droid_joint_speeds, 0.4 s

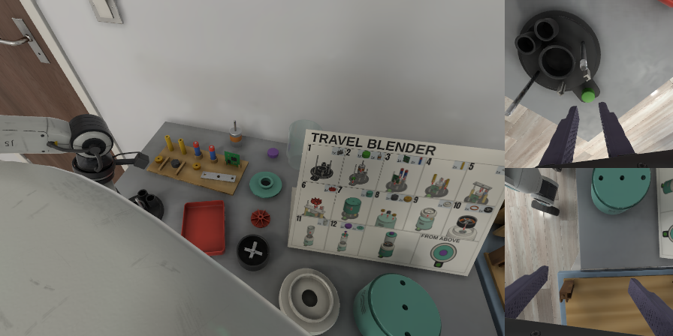R joints 52 67 -45 122 -97 105 -52, 371 -319 963, 0 0 -100, 98 18 0, 128. L joints 83 108 -116 124 -108 82 2, 145 495 829, -31 11 -94, -32 -95 0, 33. Torso joints 393. Base. Head 36 49. Camera 133 46 1359, 53 39 -75, 59 -81 0

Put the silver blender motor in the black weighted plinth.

[0.00, 0.00, 0.00, 0.00, 0.00, 0.01, 0.00, 0.00, 0.37, -0.09, 0.45, -0.09, 0.44, 0.45, 0.12, 0.71, -0.002, 0.000, 0.000, 0.000, 0.00, 0.00]
